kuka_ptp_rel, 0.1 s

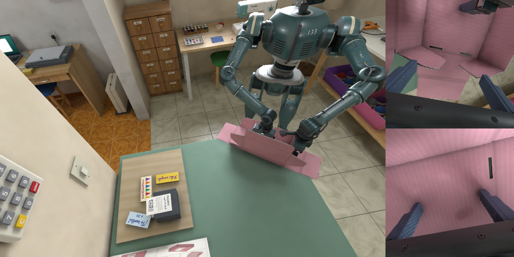R joints 69 15 -101 76 -113 69 -102, 485 -44 816, 10 -2 -99, -17 -98 0, 100. L joints 88 15 -115 61 106 -74 -57, 533 115 904, -15 3 -99, -97 17 15, 110. Torso joints 467. Base. Camera 1156 -134 1727, -57 -27 -78, -34 94 -8

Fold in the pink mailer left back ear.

R: GRIP(99.9)
L: PTP_REL {A1 0.47, A2 1.50, A3 -0.58, A4 3.81, A5 -2.25, A6 2.77, A7 2.71}
